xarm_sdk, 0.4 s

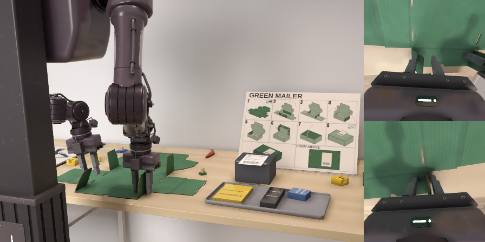R 262 -126 16, 0 1 -100, -2 -100 -1, 36. L 263 65 58, 7 -14 -99, -1 -99 14, 36. Base. Camera -894 -745 492, 91 37 -19, 37 -93 -3
right.set_servo_cartesian([262.4, -126.1, 15.9, -179.5, 0.1, -1.4])
right.set_gripper_position(277)
left.set_servo_cartesian([262.9, 65.0, 58.4, 172.0, -4.1, 0.2])
left.set_gripper_position(280)
base.move(0.0, 0.0, 0.0)

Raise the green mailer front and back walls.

right.set_servo_cartesian([263.4, -129.5, 47.1, -179.8, 0.1, -0.7])
left.set_servo_cartesian([264.5, 98.1, 52.0, 179.8, -2.0, -0.5])
base.move(0.1, -0.1, 0.0)
